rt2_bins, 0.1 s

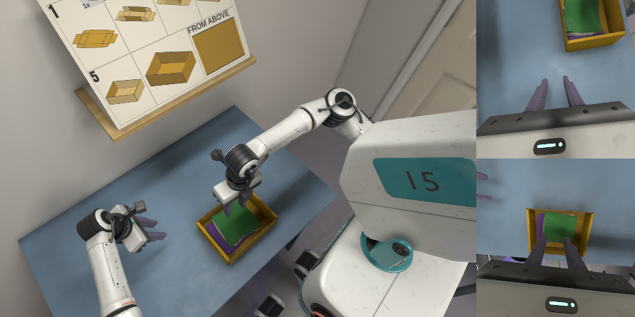R 415 71 153, 1 5 -100, -18 -98 -5, 43. L 556 272 92, -4 -41 -91, -99 10 0, 40. Base. Camera 184 331 969, 36 -41 -84, -73 -68 2

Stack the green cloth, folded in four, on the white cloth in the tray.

0 126 116 132 131 128 129 161 124 130 131 129 130 128 169 128 128 128
